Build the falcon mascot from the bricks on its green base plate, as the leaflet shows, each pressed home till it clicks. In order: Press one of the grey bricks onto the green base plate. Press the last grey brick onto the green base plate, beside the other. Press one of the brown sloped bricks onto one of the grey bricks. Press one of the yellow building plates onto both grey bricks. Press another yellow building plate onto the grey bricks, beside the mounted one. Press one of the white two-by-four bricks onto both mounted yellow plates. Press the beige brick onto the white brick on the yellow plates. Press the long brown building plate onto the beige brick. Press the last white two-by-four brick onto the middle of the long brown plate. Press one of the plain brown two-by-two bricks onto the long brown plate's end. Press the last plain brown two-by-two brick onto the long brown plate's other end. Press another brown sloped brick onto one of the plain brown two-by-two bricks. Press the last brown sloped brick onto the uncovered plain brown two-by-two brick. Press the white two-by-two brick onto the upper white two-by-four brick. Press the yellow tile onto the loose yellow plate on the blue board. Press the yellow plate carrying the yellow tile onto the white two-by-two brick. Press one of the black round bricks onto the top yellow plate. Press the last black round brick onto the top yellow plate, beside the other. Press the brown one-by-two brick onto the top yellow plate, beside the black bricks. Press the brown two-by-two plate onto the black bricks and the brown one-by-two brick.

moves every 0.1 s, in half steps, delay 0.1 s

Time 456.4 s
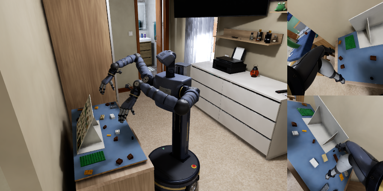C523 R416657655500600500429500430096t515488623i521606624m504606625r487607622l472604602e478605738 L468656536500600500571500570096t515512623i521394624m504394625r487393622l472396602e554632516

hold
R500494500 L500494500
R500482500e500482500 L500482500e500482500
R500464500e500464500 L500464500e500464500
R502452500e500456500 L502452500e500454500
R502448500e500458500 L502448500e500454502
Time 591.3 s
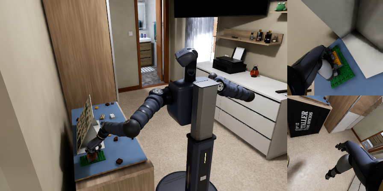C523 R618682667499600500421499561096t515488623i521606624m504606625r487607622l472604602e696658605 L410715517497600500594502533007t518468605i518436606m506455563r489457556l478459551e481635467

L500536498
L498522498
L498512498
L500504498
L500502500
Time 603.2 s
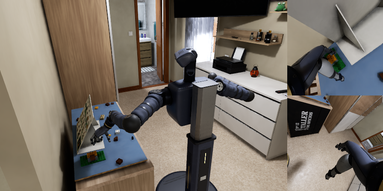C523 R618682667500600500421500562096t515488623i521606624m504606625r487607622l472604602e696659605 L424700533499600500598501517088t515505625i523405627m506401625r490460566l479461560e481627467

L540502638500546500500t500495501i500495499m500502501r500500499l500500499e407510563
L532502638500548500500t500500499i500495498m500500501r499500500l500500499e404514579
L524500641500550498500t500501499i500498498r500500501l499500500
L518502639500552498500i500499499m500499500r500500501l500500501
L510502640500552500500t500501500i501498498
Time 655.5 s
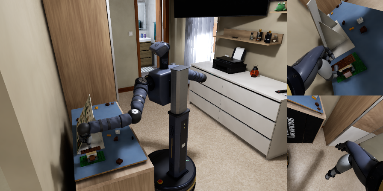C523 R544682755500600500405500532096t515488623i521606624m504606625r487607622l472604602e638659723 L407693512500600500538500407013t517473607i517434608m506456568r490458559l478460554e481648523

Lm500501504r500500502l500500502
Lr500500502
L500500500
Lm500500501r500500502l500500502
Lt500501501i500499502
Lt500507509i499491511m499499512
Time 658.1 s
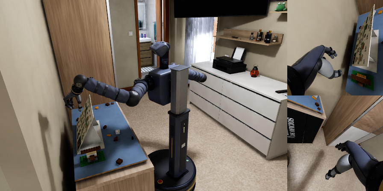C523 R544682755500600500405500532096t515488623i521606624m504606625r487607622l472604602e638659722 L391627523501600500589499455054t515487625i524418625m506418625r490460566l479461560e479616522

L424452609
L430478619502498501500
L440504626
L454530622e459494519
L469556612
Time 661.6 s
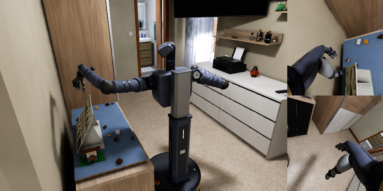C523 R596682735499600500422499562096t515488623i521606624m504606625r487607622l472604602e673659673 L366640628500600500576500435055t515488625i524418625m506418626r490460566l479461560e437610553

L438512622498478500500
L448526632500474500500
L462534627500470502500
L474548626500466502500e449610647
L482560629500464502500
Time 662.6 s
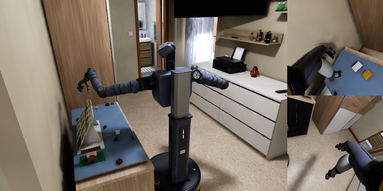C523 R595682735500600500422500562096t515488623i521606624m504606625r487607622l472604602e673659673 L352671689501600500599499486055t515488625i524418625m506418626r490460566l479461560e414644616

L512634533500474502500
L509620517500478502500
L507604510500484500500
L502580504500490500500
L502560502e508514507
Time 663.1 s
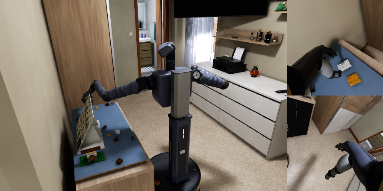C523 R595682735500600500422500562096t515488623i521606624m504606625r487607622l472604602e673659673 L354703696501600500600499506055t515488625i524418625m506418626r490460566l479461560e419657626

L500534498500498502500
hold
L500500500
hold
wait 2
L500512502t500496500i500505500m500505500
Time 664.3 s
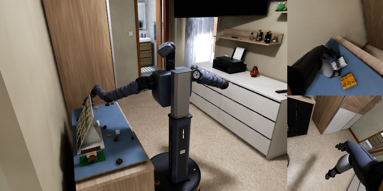C523 R595682735500600500422500562096t515488623i521606624m504606625r487607622l472604602e673659673 L354715696500600500600500508045t515484625i524424626m506424626r490460566l479461560e421661629

Lt500496500i500505500m500506500
Lt500495500i500505500m500506500
Lt500495500i500505500m500506500
Lt500495500i500505500m500506500
Lt500499500i500506500m500501500
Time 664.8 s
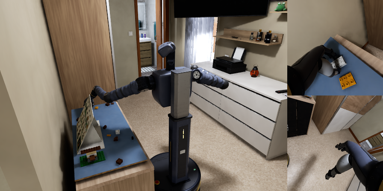C523 R595682735500600500422500562096t515488623i521606624m504606625r487607622l472604602e673659673 L354716696500600500600500507030t515478625i524432626m507433626r490460566l479461560e422662629

Lt500491498i500504499m500504498
Lt502475493i499510497m499511495r500500498l500500498
L502496500500502500500t504462485i498516494m499518492r500500497
L514478495500504500500t505459482i497519493m499520491l501500497
L527456484500510500500t504459482i497520492m499521490r500500497
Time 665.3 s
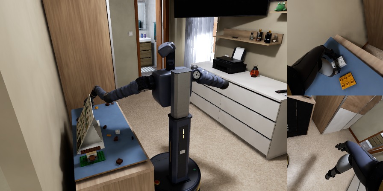C523 R595682735500600500422500562096t515488623i521606624m504606625r487607622l472604602e673659673 L354716696500600500600500507026t515475624i524434626m506435625r490460564l479461558e421662628

L542436463500522500500i497521492r500500497l501499497
L554426440500534498500r500500497
L553416424500546498500t505460482r500500497l500500498
L543406419500554498500r500500497l500500498
L529398420500560498500
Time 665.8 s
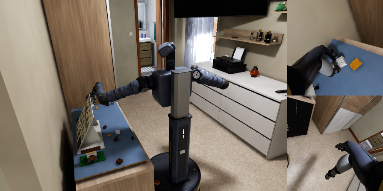C523 R595682735500600500422500562096t515488623i521606624m504606625r487607622l472604602e673659673 L365699685499600500599501483025t515475624i525435625m508434625r490460560l479460555e416652603

L519392423500562498500t506460482r500499498l500499498e515318389
L507390427500558498500
L496392430500552498500
L486402441500544498500r499499499l500499499
L481414451502534498500
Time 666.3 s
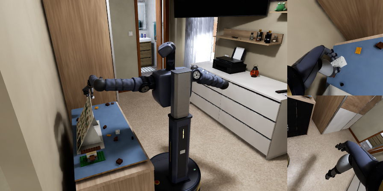C523 R596682735500600500422500562096t515488623i521606624m504606625r487607622l472604602e673659673 L370672665499600499576500435025t515475624i525435625m508435625r491459557l479459552e421611576

L480434465502524498500
L483452477500516500500t506460482r500499499
L489472487500508500500
hold
hold
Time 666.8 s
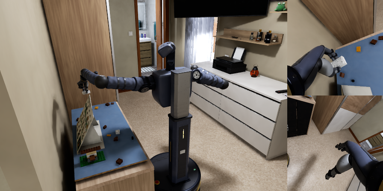C523 R595682735500600500422500562096t515488623i521606624m504606625r487607622l472604602e673659673 L365656656500600500562500421025t516475624i525435625m508435625r490458556l478458551e425606571

hold
B500500502
B501500509
B503500521
R498500500 L498500498 B505500534
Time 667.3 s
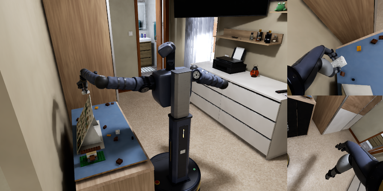C523 R593682736499600500421500561096t515488623i521606624m504606625r487607622l472604602e672659674 L365656653500600500563500422025t516475624i525435625m508435625r490458556l478458551e426606570

B507500546
L498500498 B509500556
R498500500 L500500498 B510501564
L500500498 B511501571
B511501575
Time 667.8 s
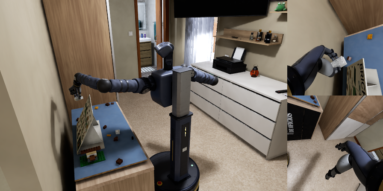C523 R566682745500600500410500544096t515488623i521606624m504606625r487607622l472604602e658659698 L359656619500600500577500436025t516475624i525435625m508435625r490458556l478458551e434606551

R498498500 B512501577
L500500498 B512501577
B511501575
B510501571
B510501565
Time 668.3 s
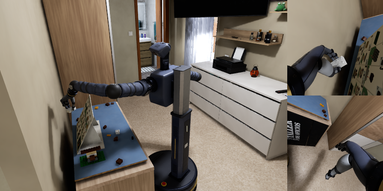C523 R525682749500600500401500517096t515488623i521606624m504606625r487607622l472604602e627658730 L362656569500600500592500460025t516475624i525435625m508435625r490458556l478458551e454606525

B509501557
R502502501 L499500502 B507500548
B506500536
L501500503 B504500524
R502498501 Lt507460482r500499500 B502500512
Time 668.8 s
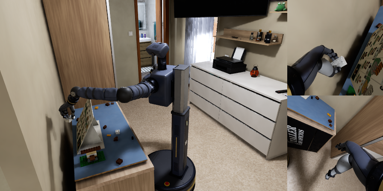C523 R500682745500600500400500499096t515488623i521606624m504606625r487607622l472604602e601659746 L372656538500600500597500478025t516475624i525435625m508435625r490458556l478458551e471606511

R503500502 L499498504
L500498503
hold
Lt503459482i496521492m497519492
hold
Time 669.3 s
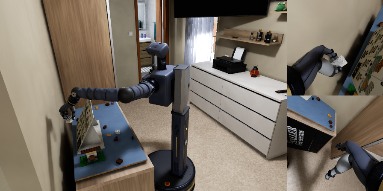C523 R499682745500600500400500498096t515488623i521606624m504606625r487607622l472604602e598659747 L373656537500600500598500479025t519475625i525435625m508436625r490457556l478458551e473607510

hold
L505524476500512500500
L511550451500526500500
L525570432500540500500t501459482m501517492
L540578425500554500500
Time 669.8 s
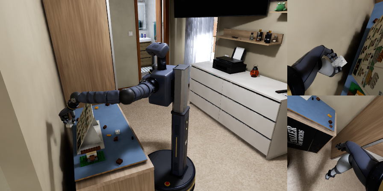C523 R499682745500600500400500498096t515488623i521606624m504606625r487607622l472604602e598659747 L374663530500600500594500466025t519475625i523434625m504437625r490457556l478458551e474608509

L558578428500564500500
L570576438500570500500
L581570450500568500500
L589562463500564500500t500459482
L590550479500552500500
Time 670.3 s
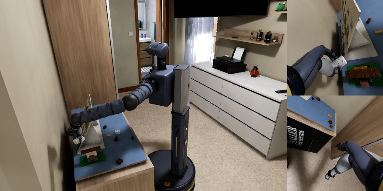C523 R499682745500600500400500498096t515488623i521606624m504606625r487607622l472604602e598659747 L392683514500600500560500420025t518475625i524435625m506436625r490457556l478458551e478616506

L582540493498538499500
L558536503498524499500
L529534504498512499500
L509524504m499520490
hold
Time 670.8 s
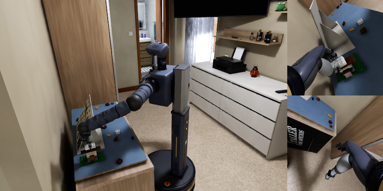C523 R499682745500600500400500498096t515488623i521606624m504606625r487607622l472604602e598659747 L407693512500600500538500407025t515475624i524435625m506435626r490457556l478458551e484617505

hold
hold
hold
L498504499500504500500
L498508499500506500500
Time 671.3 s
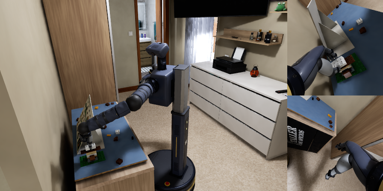C523 R499682745500600500400500498096t515488623i521606624m504606625r487607622l472604602e598659747 L407694513500600500537500407025t515475624i524435625m505435626r490457556l478458551e484617505

L499508502
L500506500
L500506500
L500506500
L500512500
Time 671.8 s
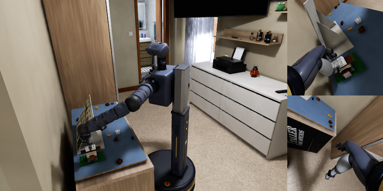C523 R499682745500600500400500498096t515488623i521606624m504606625r487607622l472604602e598659747 L407696513500600500535500406025t515475624i524435625m505435626r490457556l478458551e482618505

L500518500
L500526500
L500532500
L500534497
L500528497
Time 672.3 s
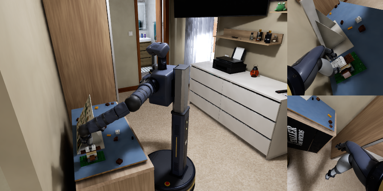C523 R499683746499600500400499498096t515488623i521606624m504606625r487607622l472604602e598659747 L407697513499600500536500407025t514476624i524436625m505436625r490457556l478458551e482618505

L500520497
L500512497
L500506497
L501504498
L501502498
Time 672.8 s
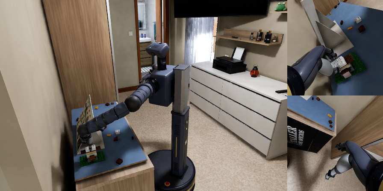C523 R499683745500600500400500498096t515488623i521606624m504606625r487607622l472604602e598659747 L407697513500600500535500406025t515476624i524435625m505436625r490457556l478458551e482618505

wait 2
L500502500t502478494i499510497m500510496
L500500500t500501500i500501500m500501500
L500496500t500501500i500499500m500499500
L501490498t500502500i500497500m500497500
L504470498500504500500t500502500i500496500m500496500
L517454497500508500500t500506499i500492500m500492500r500501502l500501501
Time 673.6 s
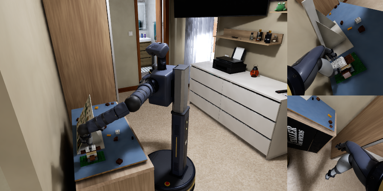C523 R498682745500600500400500498096t515488623i521606624m504606625r487607622l472604602e598659747 L407696513500600500535500406030t514479625i524433625m505433625r490457556l478458551e482618505

L553458489500522500500t500512499i500485500m500486500r500500504l500500503
L589472481500536500500t500509500i500488500m501488500r500501504l500502505
L608486475500548500500l500501503
L612500473501556498500t501501500r500503504l501502504e546484499
L611514474501560498500t501499500r500502504e537486500
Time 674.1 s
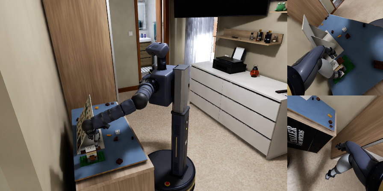C523 R499682745500600500400500498096t515488623i521606624m504606625r487607622l472604602e598659747 L424687509499600499511499401056t514490624i524418625m506419625r490458560l478460555e493613504

L608526475501560498500r500501505l501501503e532488501
L597540479501554498500r500500502
L582554483501548498500r500500502l500500501
L554566487501538498500
L529568491500526497500
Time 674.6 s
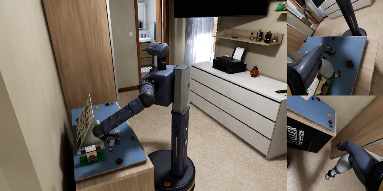C523 R499682745500600500400500498096t515488623i521606624m504606625r487607622l472604602e598659747 L450696503499600500461500408056t515489624i524418625m506418625r490460566l479461559e502611504

L510558497498514499500
L503542500500506500500
L502522501500502500500
hold
L500500500
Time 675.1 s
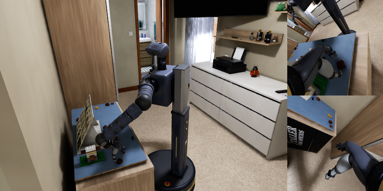C523 R499682745500600500400500498096t515488623i521606624m504606625r487607622l472604602e598659747 L454709502500600500449500414056t515489624i524418625m506418625r490460566l479461559e498616503

hold
L500502500t500496500i500504500m500504500
L500514500t500495500i500505500m500505500
L500526500t500495500i500505500m500505500
L498530499t500496500i500505500m500505500
L500526500t500496500i500505500m500505500
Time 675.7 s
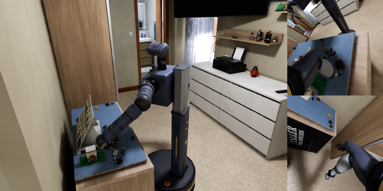C523 R499682745500600500400500498096t515488623i521606624m504606625r487607622l472604602e598659747 L454712502500600500449500414047t515484624i524423625m506423625r490460566l479461559e496617503

L500516500t500496500i500505500m500505500
L500508500t500496500i500505500m500505500
Lt500496500i500505500m500505500
Lt499496500i500505500m500505500
Lt499496500i500505500m500505500
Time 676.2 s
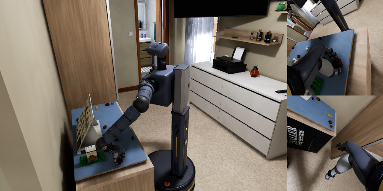C523 R499682745500600500400500498096t515488623i521606624m504606625r487607622l472604602e598659747 L454716502500600500449500414033t516479624i524430625m506431625r490460566l479461559e494619503

Lt500499500i500505500m500505500
Lt501493498i499503499m500503498
L500496500t502477494i498509497m500510496r500500498l500499498
L500472500500496500500t504463486i498515495m499515493r500500497l501500497
L496442502500488500500t504460483i498519493m499518491r500500497l501500497
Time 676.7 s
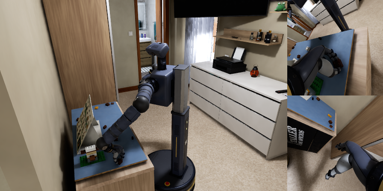C523 R499682745500600500400500498096t515488623i521606624m504606625r487607622l472604602e598659747 L454716502500600500449500414027t515476624i523434625m506434625r490460566l479461559e494619503

L481414509500468500500i498520492m499520491r500500497l501499498
L464402518500448500500t504462484r500500497l501500498
L437416528500436500500i497520493r500500497l500500498
L416438537500430500500t504461483r500500497l500500498e505482504
L405460542501430498500e488484503
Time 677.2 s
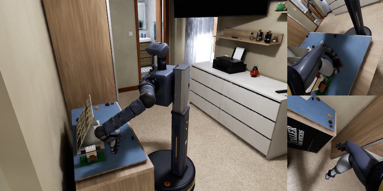C523 R499682745500600500400500498096t515488623i521606624m504606625r487607622l472604602e598659747 L446695505500600499481499402025t515475624i524435625m506435625r491460561l479461555e503612504

L405476542502436501500r500499497l500499498
L412492539500450503500
L425504534502462501500
L452522522502478501500r499499499l500499499e481524496
L480534507499492502500e494528495
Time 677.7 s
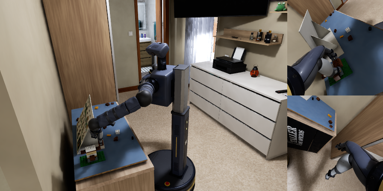C523 R499682745500600500400500498096t515488623i521606624m504606625r487607622l472604602e598659747 L423689516501600500533500405025t515475624i524434625m506434625r491459557l479459552e498610504

L496526502499498502500
Lr500499499
hold
hold
L493502500500502500500
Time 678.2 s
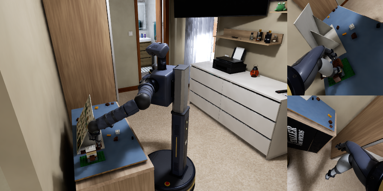C523 R499682745500600500400500498096t515488623i521606624m504606625r487607622l472604602e598659747 L420694517500600500536500407025t515475624i524434625m506434625r490458556l478459551e496614503

L488504499501502498500
L488504499501502498500
L494504498
L498504499
L500504500
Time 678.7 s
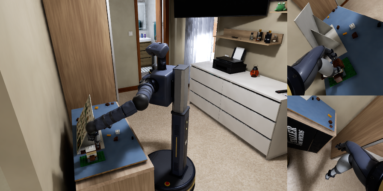C523 R498682745500600500400500498096t515488623i521606624m504606625r487607622l472604602e598659747 L418695517501600501535500406025t515475624i524434625m506434625r490458556l478459551e494615503

L500506500
L500508500
L500510500
L500514500
L500518500
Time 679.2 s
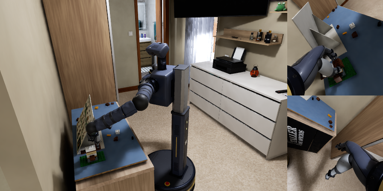C523 R499682745500600500400500498096t515488623i521606624m504606625r487607622l472604602e598659747 L418696517501600500535500406025t515475624i524434625m506434625r490458556l478459551e493616503

L500522500
L500524500
hold
L500520497
L500514497
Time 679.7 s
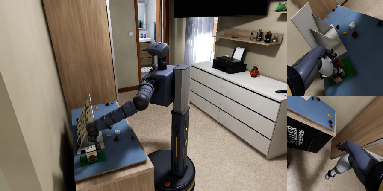C523 R499683745499600500400499498096t515488623i521606624m504606625r487607622l472604602e598659747 L418696517500600500535500406025t515475624i524435625m506435625r490458556l478459551e493616503

L498512499
L498510499
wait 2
L498506499
L498502499
L500496500
